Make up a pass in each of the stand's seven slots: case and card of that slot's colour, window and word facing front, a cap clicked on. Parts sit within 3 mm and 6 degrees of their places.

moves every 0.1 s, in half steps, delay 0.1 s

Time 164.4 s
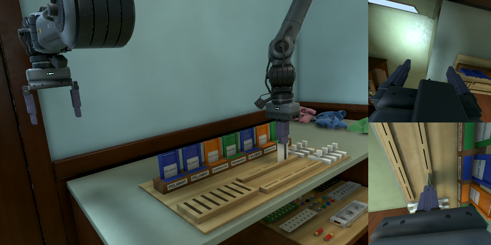C511 R577566464500600500442500582001e611429475 L417524423500600500582500557094e473476352

R500466500500502500500e538488495
R503458503500504500500e545484493
R502456510500514500500e543482492
R504460527500548500500
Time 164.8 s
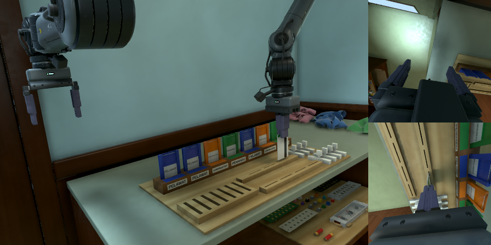C511 R577559464500600500444500583001e618427474 L417524423500600500582500557094e473477352

R509464539500580500500
R511466546500596500500
R511468549500602500500
R510470550500602500500
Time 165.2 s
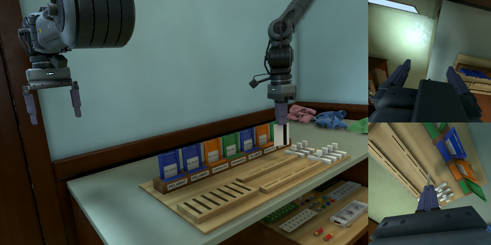C511 R578551472500600500494500600001e627423472 L417524423500600500582500557094e473476352

R511472552500602500500
R511472552500602500500e513488498
R511472552500604500500
R510472553500604500500
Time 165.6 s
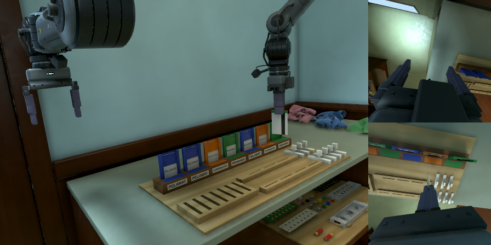C511 R581544483500600500566500575001e631420471 L417524423500600500582500557094e473476352

R514474551500602500500
R513474553500602500500
R513474553500602500500
R510476553500602500500
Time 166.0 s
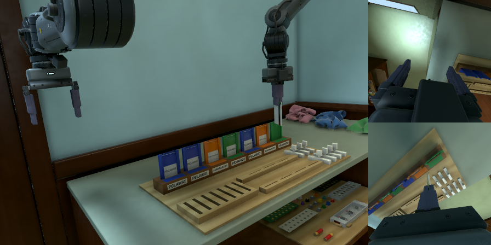C511 R583538495500600500600500505001e634419470 L417524423500600500582500557094e473476352

R512480554500602500500e492498506
R510488553500596500500e489498507
R510496547500580500500
R507510529500548500500
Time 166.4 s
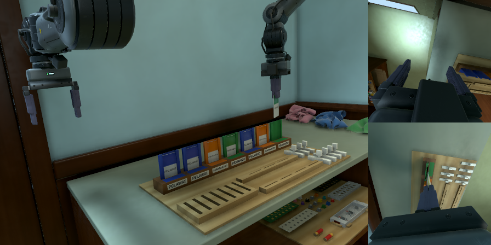C511 R586534507500600500575501434001e633419471 L417524423500600500582500557094e473477352

R502518513500520500500
R502518504500508500500
R500514503
R498510499
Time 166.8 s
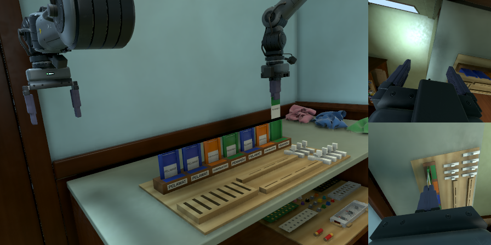C511 R587536511500600500557500418001e630421471 L417524423500600500582500557094e473477352

R498506499
hold
R502500501
hold
hold
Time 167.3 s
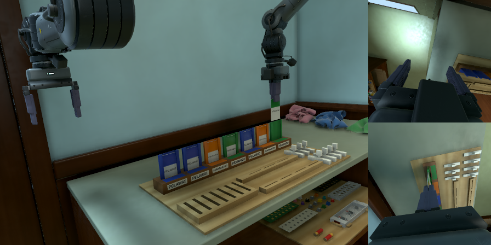C511 R587538511500600500557500418001e629422471 L417524423500600500582500557094e473477352

R500502500
R502504501
R502508501
R500510500
R498510499
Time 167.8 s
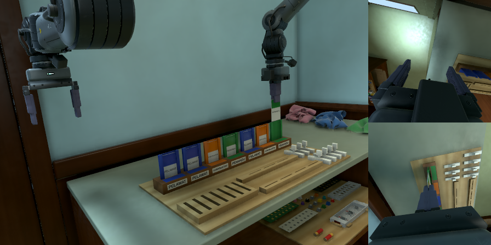C511 R587539511500600500557500418001e629423471 L417524423500600500582500557094e473477352

R498508499
R500504500
hold
hold
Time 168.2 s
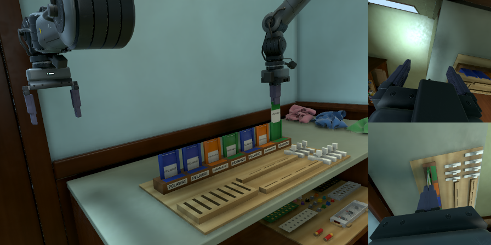C511 R587541511500600500557500418001e628424471 L417524423500600500582500557094e473477352

R500512500
R500524500
R500540497
R500550500
